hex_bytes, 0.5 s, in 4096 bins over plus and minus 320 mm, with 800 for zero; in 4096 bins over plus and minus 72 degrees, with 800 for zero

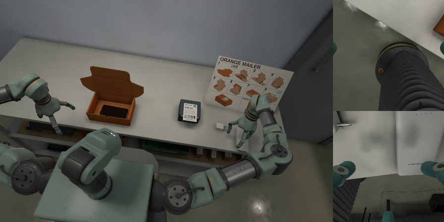R 462 882 427, -9 95 -28, 68 -15 -72, 98, tips 0 -58 147, 49 28 146, -50 28 146. L -434 805 452, 0 100 0, 61 0 79, 142, tips 0 83 146, 71 -41 146, -70 -40 146. Base. Camera 1754, 8 84 54, 100 -9 0

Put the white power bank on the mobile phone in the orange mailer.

89A89E8207E77FD7B44C98008008008008008007F9802800800800800800800800000800800800800800800800800800800800800
